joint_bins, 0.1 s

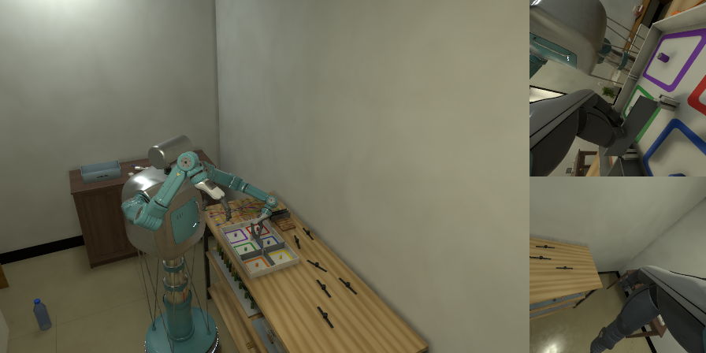R joints 115 31 -50 71 66 -115 30, 505 -258 638, 0 0 -100, 100 0 0, 96, tips 15 -12 123, 21 106 124, 4 106 125. L joints 16 55 -21 80 106 -89 -135, 357 348 84, 27 -33 -90, 58 80 -12, 0, tips 15 -41 123, 21 -52 125, 5 -53 125. Torso joints 446. Base. Camera 1213 -1214 1406, -41 79 -46, 88 48 3

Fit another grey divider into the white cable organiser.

128 128 128 128 128 128 128 255 128 128 128 128 128 128 128 128 128 129 127 127 126 127 127 128 0 128 128 128 128 128 128 128 128 128 128 128 128 128
